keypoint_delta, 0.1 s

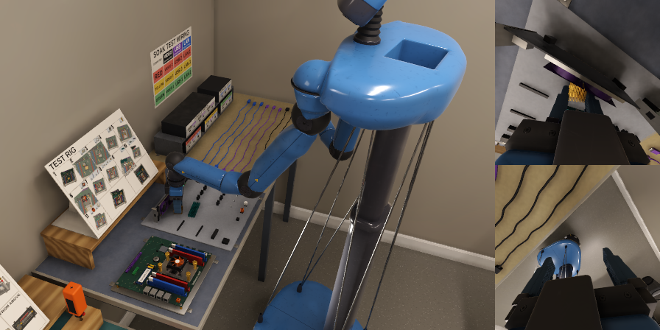R 324 1082 1772, 0 100 0, 77 0 64, 94. L -223 1153 1318, 1 100 0, -4 0 100, 33. Base. Camera 1178, 3 58 82, 100 -5 0

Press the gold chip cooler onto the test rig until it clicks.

R500500500 L500500500501501468498501533 B500500500
